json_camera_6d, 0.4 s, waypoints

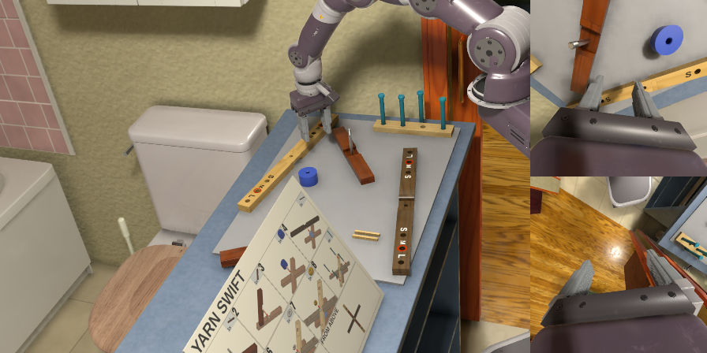R 704 -392 1713, 16 81 57, -94 29 -15, 94. L 128 -113 1871, 15 80 58, -90 36 -26, 51. Base. Camera 1078, -16 -81 -57
{"right": {"position": [0.704, -0.392, 1.713], "rotation": [0.291, 0.509, -0.810, -0.943, 0.294, -0.154], "gripper": 0.094}, "left": {"position": [0.128, -0.113, 1.871], "rotation": [0.413, 0.478, -0.775, -0.898, 0.358, -0.258], "gripper": 0.051}, "base": [0.000, 0.000, 0.000]}

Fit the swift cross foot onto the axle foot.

{"right": {"position": [0.703, -0.392, 1.713], "rotation": [0.291, 0.510, -0.809, -0.943, 0.295, -0.154], "gripper": 0.094}, "left": {"position": [0.051, -0.074, 1.840], "rotation": [0.659, 0.367, -0.657, -0.741, 0.470, -0.481], "gripper": 0.052}, "base": [0.000, 0.000, 0.000]}
